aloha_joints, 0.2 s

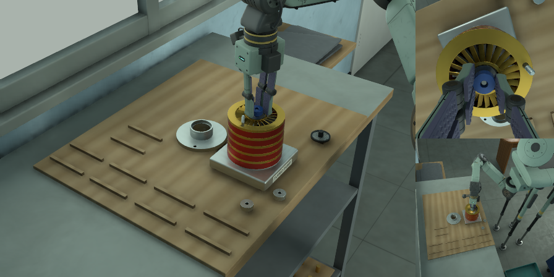R joints 54 112 -68 121 -60 96 93, 582 84 164, 0 0 -100, 35 94 0, 23. Torso joints 619. Base. Camera 88 918 780, 48 -65 -59, -81 -59 -1
[0.943, 1.951, -1.190, 2.106, -1.047, 1.676, 1.627, 0.19, 0.619, 0.000, 0.000, 0.000]

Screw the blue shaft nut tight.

[0.949, 1.956, -1.193, 2.110, -1.045, 1.668, 1.947, 0.11, 0.620, 0.000, 0.000, 0.000]
